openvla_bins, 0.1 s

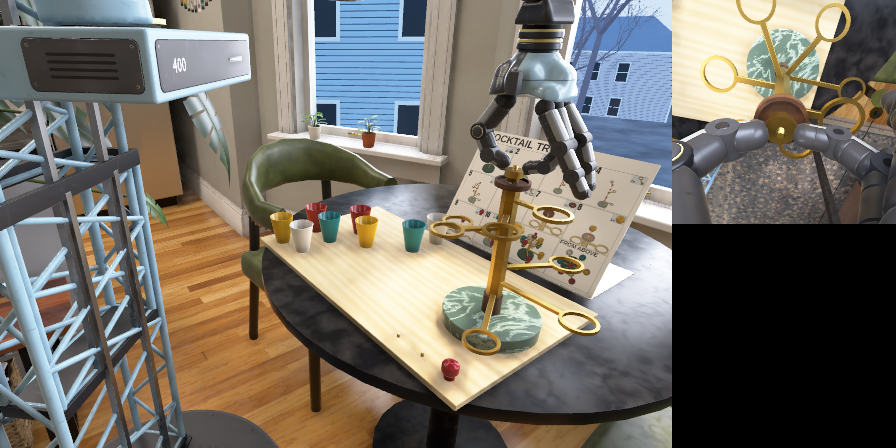R 289 -87 688, 0 91 41, 68 30 -67, 21, tips 0 -26 158, 30 95 176, 0 18 160, -30 108 170. Base. Camera 513, -1 -91 -41

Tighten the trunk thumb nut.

128 128 128 129 123 127 38 128 128 128 128 128 128 128 128 128 128 128 128 128 128 128
